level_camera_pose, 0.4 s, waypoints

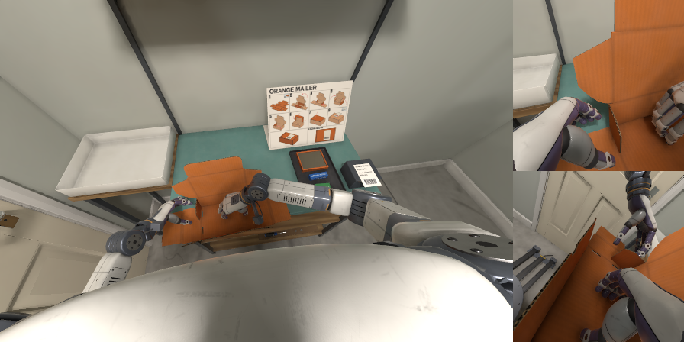R -90 701 235, 0 100 0, -99 0 -13, 61, tips 17 8 124, 22 85 125, 4 83 124, -12 85 121, -28 87 109. L -270 661 225, 54 83 15, 21 5 -98, 65, tips 15 -12 127, 21 -90 128, 4 -95 126, -13 -97 121, -28 -98 106. Base. Head -9 57. Camera 1568, 0 84 54, 100 0 0
R478675309500600500401500487061t500500500i500500500m500500500r500500500l500500500 L432665306554583515521505402065t500500500i500500500m500500500r500500500l500500500 B500500500 E500500

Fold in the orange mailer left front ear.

R479678309501600500401501487059t498503500i499499501m500501500 L428655301542589515520507402078t500508498i500497499m500503500r500504500l500503501
